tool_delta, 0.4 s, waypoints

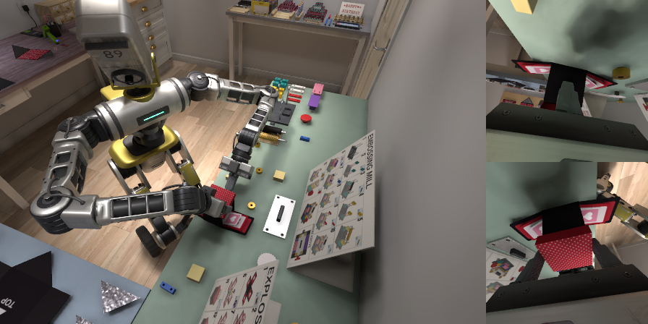R -70 678 462, 25 82 52, -90 0 44, 86. L -38 720 532, -34 63 -70, 90 0 -43, 0. Base. Camera 774, 2 72 69, 100 -2 0

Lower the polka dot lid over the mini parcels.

R498500504500507500498 L501500504500499500501 B500500500
